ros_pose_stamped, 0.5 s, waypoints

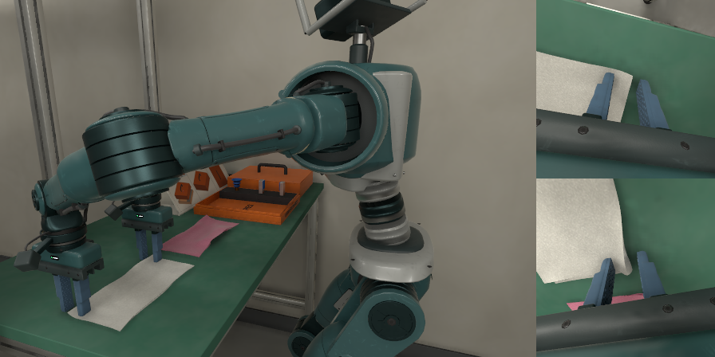R 470 165 14, -1 1 -100, 100 0 -1, 29. L 471 378 14, 0 0 -100, 100 -1 0, 30. Base. Camera -37 785 389, 31 -92 -24, -95 -32 0
right_pose: {position: {x: 0.4705, y: 0.1652, z: 0.0143}, orientation: {x: -0.708, y: -0.706, z: -0.001, w: 0.008}}
right_gripper: {position: 0.0292}
left_pose: {position: {x: 0.4711, y: 0.3785, z: 0.0144}, orientation: {x: -0.709, y: -0.705, z: 0.001, w: 0.000}}
left_gripper: {position: 0.0297}
base: {forward: 0.0000, left: 0.0000, turn_left: 0.000}

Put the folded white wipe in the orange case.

right_pose: {position: {x: 0.4602, y: 0.1648, z: 0.0114}, orientation: {x: -0.707, y: -0.707, z: -0.002, w: 0.008}}
right_gripper: {position: 0.0039}
left_pose: {position: {x: 0.4607, y: 0.3787, z: 0.0125}, orientation: {x: -0.709, y: -0.705, z: 0.001, w: 0.001}}
left_gripper: {position: 0.0000}
base: {forward: 0.0000, left: -0.0001, turn_left: 0.000}
